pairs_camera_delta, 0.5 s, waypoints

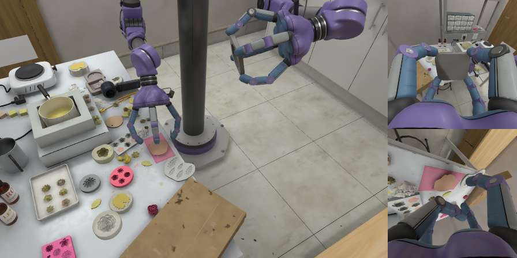R -131 28 945, 12 98 12, 14 11 -98, 0, tips 0 31 133, 57 0 179, 0 47 179, -57 0 179. L 115 -190 683, -95 30 10, -31 -94 -14, 99, tips 0 59 179, 59 0 178, 0 -59 178, -58 1 178. Camera 765, 0 -69 -73

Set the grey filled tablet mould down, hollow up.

R: position x=+40 y=-54 z=-87 rotation rx=+2.5 ry=+16.4 rz=-3.0 grip=+1 thumb thumb_x=+0 thumb_y=-1 thumb_z=+1 index index_x=+0 index_y=+0 index_z=+0 middle middle_x=+0 middle_y=+0 middle_z=+0 ring ring_x=+0 ring_y=+0 ring_z=+0 | L: position x=-12 y=+6 z=+3 rotation rx=-17.7 ry=-3.2 rz=+7.2 grip=-15 thumb thumb_x=+0 thumb_y=-7 thumb_z=-2 index index_x=-12 index_y=+1 index_z=-2 middle middle_x=+2 middle_y=+9 middle_z=-2 ring ring_x=+6 ring_y=+1 ring_z=-1
